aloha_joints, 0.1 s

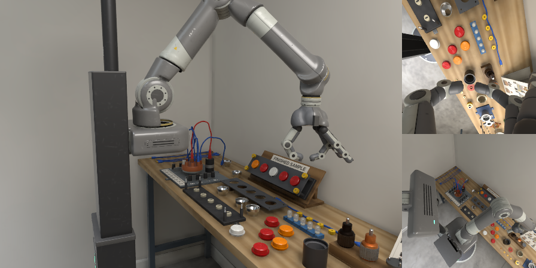R joints 5 31 -34 109 7 55 -43, 491 -274 290, -1 0 -100, 93 -38 -1, 21, tips 0 -23 158, 30 125 157, 0 21 160, -30 124 157. Torso joints 977. Base. Camera -199 -1056 558, 37 91 -18, 93 -38 1
[0.087, 0.535, -0.588, 1.900, 0.129, 0.968, -0.749, 0.14, 0.000, -0.023, 0.158, 0.030, 0.125, 0.157, 0.000, 0.021, 0.160, -0.030, 0.124, 0.157, 0.977, 0.000, 0.000, 0.000]

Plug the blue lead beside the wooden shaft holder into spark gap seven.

[0.144, 0.668, -0.531, 1.796, 0.205, 0.930, -0.762, 0.14, 0.000, -0.022, 0.157, 0.030, 0.124, 0.158, 0.000, 0.021, 0.160, -0.030, 0.124, 0.158, 0.977, 0.000, 0.000, 0.000]
